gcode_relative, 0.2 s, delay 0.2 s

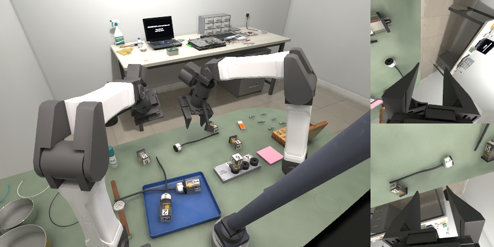R 386 -87 121, 40 11 -91, 2 99 13, 60. L 468 104 182, 61 -37 -70, 74 -4 67, 56. Camera -203 212 611, 74 -33 -59, -42 -91 -2

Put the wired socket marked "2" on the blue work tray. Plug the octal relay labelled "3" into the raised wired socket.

T1 G91 G1 X16.1 Y-36.9 Z-16.4 A-2.2 B-2.3 C3.4 S60.3
T2 G91 G1 X-6.2 Y-22.0 Z-16.3 A2.7 B5.7 C4.5 S55.8
